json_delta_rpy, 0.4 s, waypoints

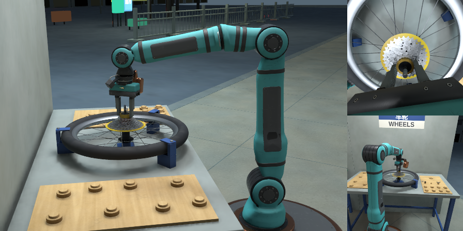R 601 -184 150, 0 0 -100, 81 -59 0, 43. Camera 884 1357 601, -29 -92 -28, -95 30 0

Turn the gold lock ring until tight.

{"arm": {"position": {"x": 0.2, "y": 0.1, "z": -0.1}, "rotation": {"roll": -0.1, "pitch": 0.1, "yaw": -58.8}, "grip": 0.31}}
